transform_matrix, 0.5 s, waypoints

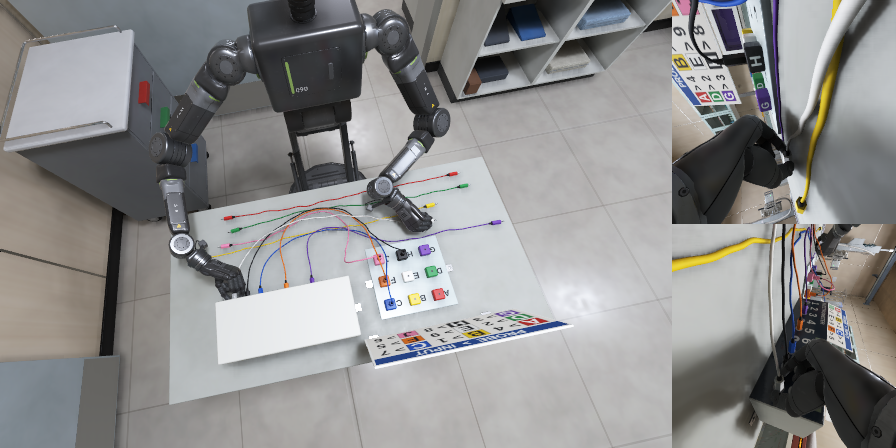R 571 -382 47, 84 0 -54, 0 100 0, 13, tips 15 27 124, 15 67 126, 6 44 74, -10 40 66, -21 39 60. L 440 299 10, 0 84 -54, -100 -1 -2, 1, tips 15 -36 124, 15 -61 126, 6 -44 71, -10 -40 63, -21 -39 57. Base. Camera 770 -48 1003, -36 3 -93, 19 98 -5
right matrix: -0.543 0.005 0.840 0.571 0.002 1.000 -0.004 -0.382 -0.840 -0.001 -0.543 0.047; gripper: 0.013; thumb: 0.015 0.027 0.124; index: 0.015 0.067 0.126; middle: 0.006 0.044 0.074; ring: -0.010 0.040 0.066; little: -0.021 0.039 0.060
left matrix: 0.018 -1.000 0.004 0.440 -0.541 -0.006 0.841 0.299 -0.841 -0.017 -0.541 0.010; gripper: 0.001; thumb: 0.015 -0.036 0.124; index: 0.015 -0.061 0.126; middle: 0.006 -0.044 0.071; ring: -0.010 -0.040 0.063; little: -0.021 -0.039 0.057
base: 0.000 0.000 0.000

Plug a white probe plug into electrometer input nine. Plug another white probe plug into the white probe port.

right matrix: -0.544 0.005 0.839 0.572 0.002 1.000 -0.004 -0.381 -0.839 -0.001 -0.544 0.046; gripper: 0.014; thumb: 0.015 0.028 0.125; index: 0.015 0.068 0.125; ring: -0.010 0.040 0.065
left matrix: 0.004 -1.000 -0.003 0.447 -0.601 -0.005 0.799 0.298 -0.799 -0.001 -0.601 0.035; gripper: 0.000; thumb: 0.016 -0.047 0.120; index: 0.018 -0.046 0.122; middle: 0.007 -0.044 0.066; ring: -0.010 -0.041 0.057; little: -0.021 -0.040 0.053
